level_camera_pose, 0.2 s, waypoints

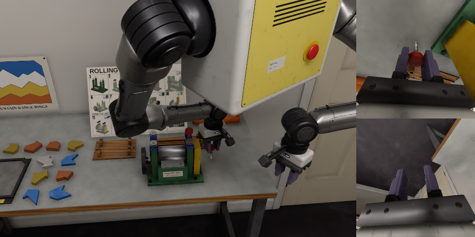R 310 641 633, 0 100 -1, -63 1 78, 32. L 124 757 894, 1 100 0, -94 1 -33, 26. Base. Camera 830, 0 57 82, 100 1 0
R578660408500600499437501578032 L531689474501600500406501467026 B500500500

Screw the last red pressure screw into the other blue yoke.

L530680473501600500407501463001
